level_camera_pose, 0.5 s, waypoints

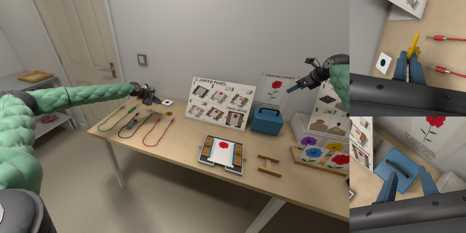R 647 353 748, -14 80 59, 89 -16 43, 40. L -104 515 893, 68 63 37, -22 66 -72, 6. Base. Head 25 35. Camera 661, 0 58 81, 100 0 0
R662588437486580559589484543040 L474629473568563537478566428006 B500500500 E500500

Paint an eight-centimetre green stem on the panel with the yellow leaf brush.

L481629477570549551503570429000
